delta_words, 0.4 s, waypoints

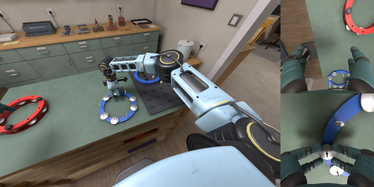R -164 486 418, 0 100 0, 24 0 -97, 19, tips 19 -18 109, 19 17 108, -19 16 108, -19 -17 108. L -476 297 113, 0 100 0, -24 0 97, 112, tips 19 66 131, 19 -66 131, -19 -66 131, -19 66 131. Base. Head -26 49. Camera 496, 0 76 65, 100 0 0

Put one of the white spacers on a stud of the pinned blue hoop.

R up 28 tipaway 0 open 16t500492501i500509502m500509502r500492502 L right 0 B500500500
